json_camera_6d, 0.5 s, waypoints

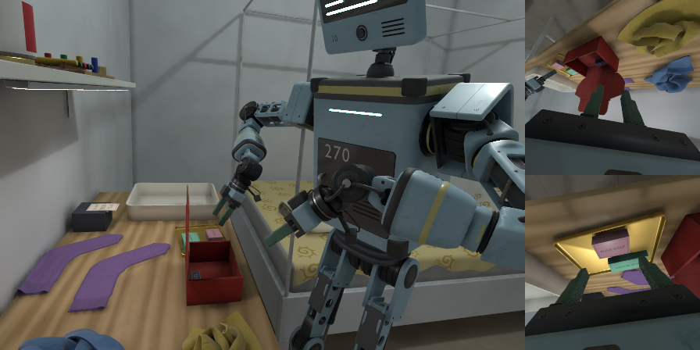R -159 153 1159, -54 84 4, 33 26 -91, 89. L 28 131 677, -68 56 47, -46 17 -87, 32. Base. Camera 523, 7 -97 -24
{"right": {"position": [-0.159, 0.153, 1.159], "rotation": [0.771, 0.479, 0.419, 0.332, 0.259, -0.907], "gripper": 0.089}, "left": {"position": [0.028, 0.131, 0.677], "rotation": [0.571, 0.809, -0.139, -0.460, 0.175, -0.871], "gripper": 0.032}, "base": [0.000, 0.000, 0.000]}

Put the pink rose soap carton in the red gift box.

{"right": {"position": [-0.177, 0.212, 1.165], "rotation": [0.772, 0.479, 0.418, 0.331, 0.259, -0.907], "gripper": 0.089}, "left": {"position": [0.027, 0.131, 0.678], "rotation": [0.571, 0.809, -0.139, -0.460, 0.175, -0.871], "gripper": 0.032}, "base": [0.000, 0.000, 0.000]}
